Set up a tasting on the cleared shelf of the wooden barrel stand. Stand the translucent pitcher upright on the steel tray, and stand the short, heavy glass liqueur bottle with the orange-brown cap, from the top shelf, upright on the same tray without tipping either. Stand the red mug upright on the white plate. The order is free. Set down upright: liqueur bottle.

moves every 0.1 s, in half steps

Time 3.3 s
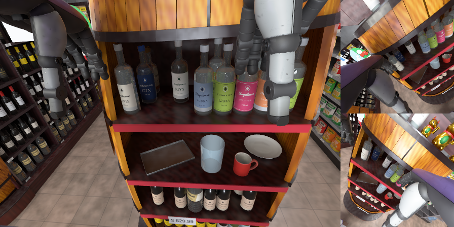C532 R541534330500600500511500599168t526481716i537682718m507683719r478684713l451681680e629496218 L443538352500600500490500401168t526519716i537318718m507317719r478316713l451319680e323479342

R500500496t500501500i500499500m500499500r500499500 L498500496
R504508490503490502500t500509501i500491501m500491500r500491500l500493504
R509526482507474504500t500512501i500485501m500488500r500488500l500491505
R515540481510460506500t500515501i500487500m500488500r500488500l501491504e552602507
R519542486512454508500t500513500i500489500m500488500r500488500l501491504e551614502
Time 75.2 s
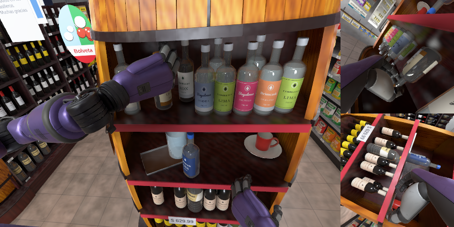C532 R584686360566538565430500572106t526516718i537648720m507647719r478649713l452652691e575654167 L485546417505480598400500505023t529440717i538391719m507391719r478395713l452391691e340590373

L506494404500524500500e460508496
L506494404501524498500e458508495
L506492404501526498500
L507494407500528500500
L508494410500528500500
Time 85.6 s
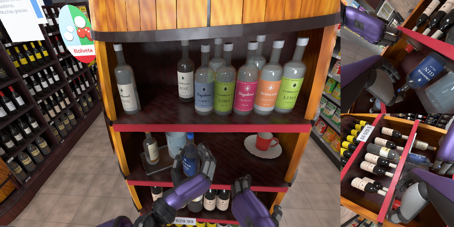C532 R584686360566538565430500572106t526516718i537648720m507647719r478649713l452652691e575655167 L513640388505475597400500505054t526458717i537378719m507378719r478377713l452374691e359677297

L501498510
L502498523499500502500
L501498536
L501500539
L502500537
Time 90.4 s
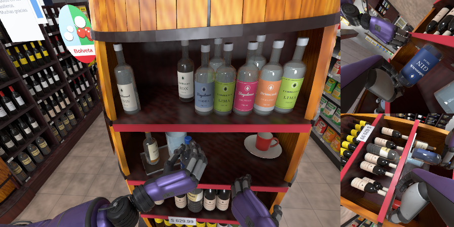C532 R584685360566537565430499571106t526516718i537648720m507647719r478649713l452652691e575654167 L509631385532476592406500533024t530442717i536393719m507391719r478395713l452392691e336668315

L484448466503516499500e457460553
L486434470503514499500e467454559
L487420473501512498500e472444570
L483408475501512498500e474432578
L483396475501512498500e476424582
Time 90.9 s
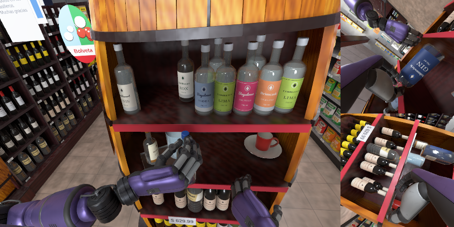C532 R584685360566537565430499572106t526516718i537648720m507647719r478649713l452652691e575654167 L505615377545475586411500546024t529442717i536393719m507391719r478395713l452392691e325655331

L483390478501510498500t492483494i500510497m501508497e479416584
L485384483501506498500
L485380490501504498500
L486380496
L487382499
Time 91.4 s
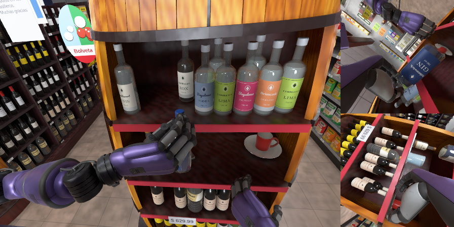C532 R584686360566537565430499572106t526516718i537648720m507647719r478649713l452652691e575655167 L501587373550476583414499552024t527442716i537393719m507391719r478395713l452392691e323632351

L487382499
L485384498e494412551
L485392498e492414542
L487400499e490422534
L489414498e488438526
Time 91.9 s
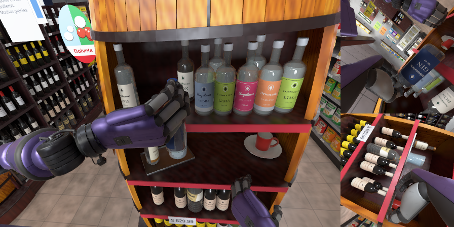C532 R584685360566537565430499572106t526516718i537648720m507647719r478649713l452652691e575654167 L497559374551476583415499552024t527442716i537393719m507391719r478395713l452392691e325608365

L491424499e488448519
L489440502
L485450505502496497500
L479466510502490497500
L480478516502486497500
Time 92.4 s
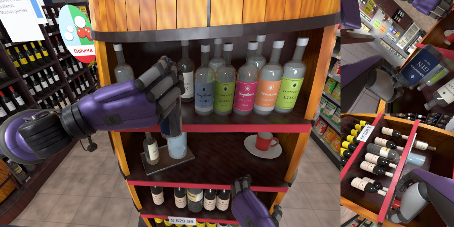C532 R584686360566537565430500572106t526516718i537648720m507647719r478649713l452652691e575654167 L494546375549476584414500550024t527442716i537393719m507391719r478395713l452392691e324596369

L483486527501482498500
L486492541503478499500
L487494554503472499500
L489496562501468498500e532512502
L491494566501464498500
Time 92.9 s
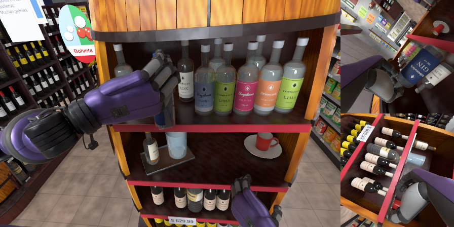C532 R584686360566538565430500572106t526516718i537648720m507647719r478649713l452652691e575654167 L488545388531475592405500532024t527443716i537393718m507391719r478395713l452392691e331598370

L492494564500462500500
L492494564500462500500
L491494566501462498500
L489494569500462500500e554500501
L488496571500462500500e548492502
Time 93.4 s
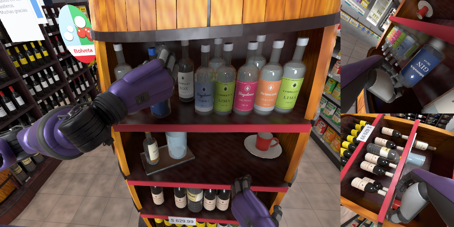C532 R584686360566537565430500572106t526516718i537648720m507647719r478649713l452652691e575655167 L482545409495476597400501495024t526442716i537393718m507391719r478395713l452392691e350599371

L487494572502462501500
L487494572502462501500
L484492573500464500500
L485494571500466500500e542488498
L485498569500468500500e537488498
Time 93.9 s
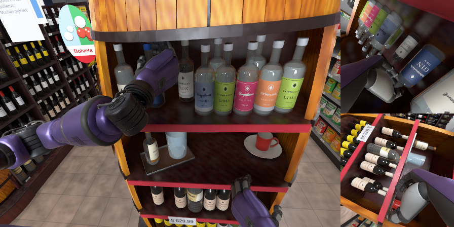C532 R584686360566537565430500572106t526516718i537648720m507647719r478649713l452652691e575655167 L476545430461476589408502460024t526443716i537393718m507391719r478395713l452392691e366595370

L485500561500472500500e533488497
L487500551499476502500e524486499
L489496540501482503500e517472504
L491498530502488501500e507466507
L492500521500492500500t496482495i500509498e497470508
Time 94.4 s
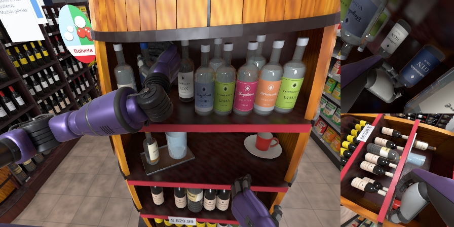C532 R584686360566537565430500572106t526516718i537648720m507647719r478649713l452652691e575655167 L471546443441475577421502439024t526443716i537393718m507391718r478395713l452392691e376588370

L495506511e494482506
L499506502500500500500e490486505
L498508496e490486505
L498506496e490486505
hold
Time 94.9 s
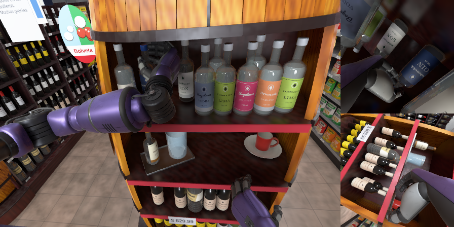C532 R584686360566537565430500572106t526516718i537648720m507647719r478649713l452652691e575655167 L471549445439475575422502438024t526442717i537393719m507391719r478395713l452392691e374582372

hold
hold
hold
L499506494497500501500t498487496i499507498m500506498
Lt499496499i500502499m500502499
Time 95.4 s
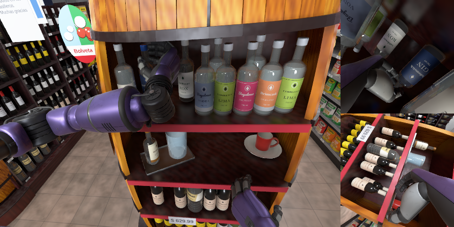C532 R584686360566537565430499572106t526516718i537648720m507647719r478649713l452652691e575655167 L471549445439476576422502438024t525442716i537393719m507391719r478395713l452392691e374582372

L498504499499500502500t500501500i500499500m500499500r500499500l500499500
Lt500502500i501498500m500498500r500498500l500497500
Lt501503500i501497500m500497500r500496500l500496500
Lt501503500
Lm500499500r500498500l500498500
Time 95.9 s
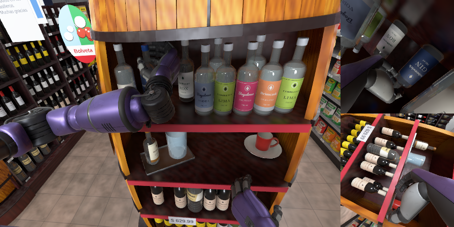C532 R584686360566538565430500572106t526516718i537648720m507647719r478649713l452652691e575655167 L471550445440475576422501438032t526446717i538388719m507387719r478391713l452388691e374582372

Li500499500r500499500
Lt500504500i499495500m500497500r500494500l500494500
L499498497499500502500t500508501i499491500m500494500r501493499l500488500e499492502
Lt500508501m500494500r501491499e498482503
L501496498497498501500t501505501i500497500r500491500e501480503
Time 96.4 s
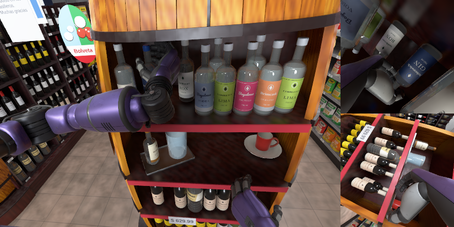C532 R584685360566537565430500572106t526516718i537648720m507647719r478649713l452652691e575655167 L471550445440475576422500438047t526454717i537380719m507381719r479383712l452377691e374579372

L503496495497500501500r500495501e503480502
L509496487r500499501e503480502
L512496477500502500500e504482500
L515496469498506499500r500501500e499480502
L515496465498510499500e491486504
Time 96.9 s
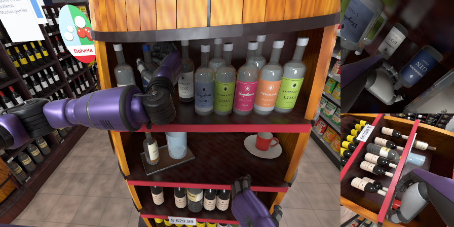C532 R584685360566537565430499572106t526516718i537648720m507647719r478649713l452652691e575654167 L473550442441475577421499439049t526456718i537380719m507380719r478378713l452376691e374572373

L514498456498516499500e478502505
L515500448498522499500e465512506
L513498435498528499500
L509500430498532499500
L510500428498534499500
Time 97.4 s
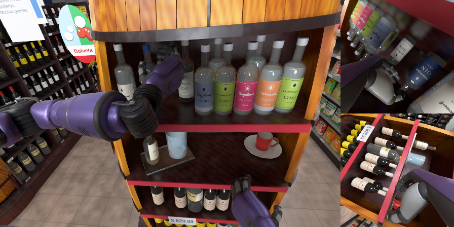C532 R584686360566538565430499572106t526516718i537648720m507647719r478649713l452652691e575655167 L479551429462477589408498460049t526456718i537380719m507380719r478378713l452376691e364572375

L508500432499532497500
L509500434499532497500e434512503
L510500435498532499500t500504500i500496500m500496500r500497500l500496500
L509498434500532500500t500513500i500488500m500487500r500488500l500488500
L507500433498532499500t500520500i500481500m500482500r500484500l501485500
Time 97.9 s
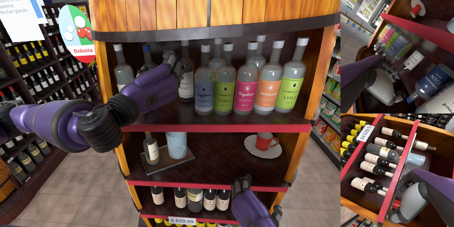C532 R584686360566538565430499572106t526516718i537648720m507647719r478649713l452652691e575654167 L484551412492478597400499492060t526461718i537374719m507374719r478373713l451370691e347574376

L506500435498534499500t500515500i500486500m500486500r500486500l501488500e422508495
L506500435498534499500m500493500l500492500e419508493
L504500434498534499500e415508491
L501500432498534499500e418506488
L499500428500532500500e420506487
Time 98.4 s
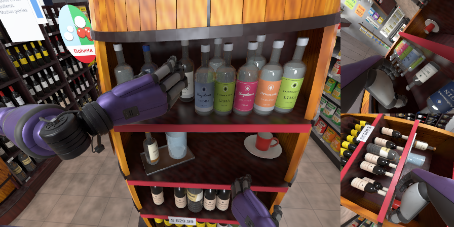C532 R584686360566538565430499572106t526516718i537648720m507647719r478649713l452652691e575654167 L487552394523480595403499524089t526476718i537360719m507360719r478360713l452356691e328574374

L496500424500530500500e429506485
L498498430498522499500
L496498443498514499500
L500498467
hold
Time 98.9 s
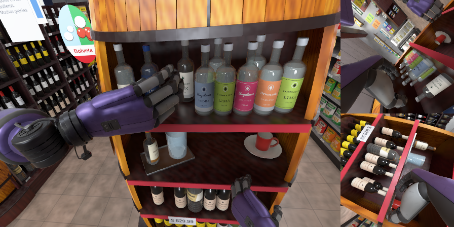C532 R584685360566537565430500572106t526516718i537648720m507647719r478649713l452652691e575655167 L487553379540480590409500541089t526476718i537360719m507360719r478360713l452356691e320575373

L502498497500500500500
hold
hold
hold
hold
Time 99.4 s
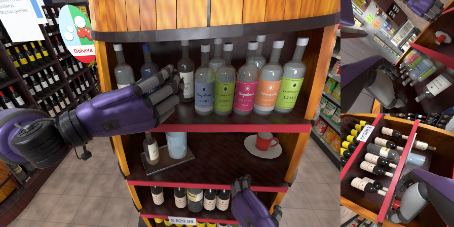C532 R584685360566537565430500572106t526516718i537648720m507647719r478649713l452652691e575655167 L487553379540480589409500541089t526476718i537360719m507360719r478360713l452356691e320575373

L502498497
L502496497
hold
hold
hold
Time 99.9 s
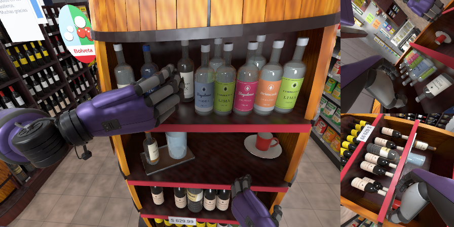C532 R584685360566537565430500572106t526516718i537648720m507647719r478649713l452652691e575655167 L487552379540480590409500541089t526476718i537360719m507360719r478360713l452356691e320574373

hold
hold
hold
hold
hold
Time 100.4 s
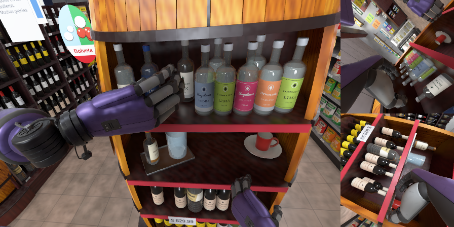C532 R584685360566537565430500572106t526516718i537648720m507647719r478649713l452652691e575655167 L487552379540480590409500541089t526476718i537360719m507360719r478360713l452356691e320574373

hold
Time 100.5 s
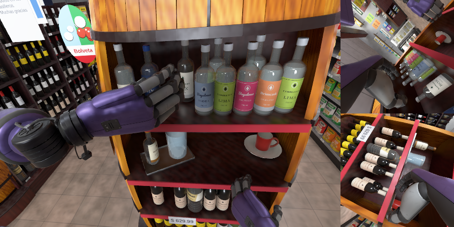C532 R584685360566537565430500572106t526516718i537648720m507647719r478649713l452652691e575655167 L487552379540480590409500541089t526476718i537360719m507360719r478360713l452356691e320574373

hold
hold
hold
hold
hold
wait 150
done
